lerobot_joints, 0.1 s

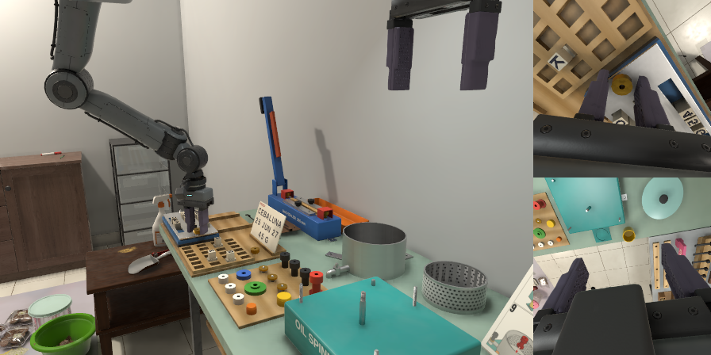R joints -27 118 4 127 -55 5 137, 340 -412 460, 0 0 -100, 0 -100 0, 94. L joints -22 20 -7 85 -30 -56 80, 236 307 56, 0 0 -100, -64 77 0, 34. Torso joints 733. Base. Camera -26 -740 455, 41 88 -23, 90 -43 -2
{"right_j1.pos": -27.1, "right_j2.pos": 118.2, "right_j3.pos": 3.9, "right_j4.pos": 127.1, "right_j5.pos": -54.8, "right_j6.pos": 5.4, "right_j7.pos": 136.6, "right_grip.pos": 100, "left_j1.pos": -21.7, "left_j2.pos": 20.4, "left_j3.pos": -6.8, "left_j4.pos": 85.3, "left_j5.pos": -30.2, "left_j6.pos": -56.5, "left_j7.pos": 80.3, "left_grip.pos": 36, "t1.pos": 733.0, "forward.pos": 0.0, "left.pos": 0.0, "turn_left.pos": 0.0}

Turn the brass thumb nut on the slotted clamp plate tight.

{"right_j1.pos": -27.1, "right_j2.pos": 118.2, "right_j3.pos": 4.0, "right_j4.pos": 127.0, "right_j5.pos": -54.8, "right_j6.pos": 5.4, "right_j7.pos": 136.6, "right_grip.pos": 100, "left_j1.pos": -23.5, "left_j2.pos": 12.3, "left_j3.pos": 1.1, "left_j4.pos": 85.9, "left_j5.pos": -23.8, "left_j6.pos": -59.9, "left_j7.pos": 92.0, "left_grip.pos": 36, "t1.pos": 733.3, "forward.pos": 0.0, "left.pos": 0.2, "turn_left.pos": 0.0}
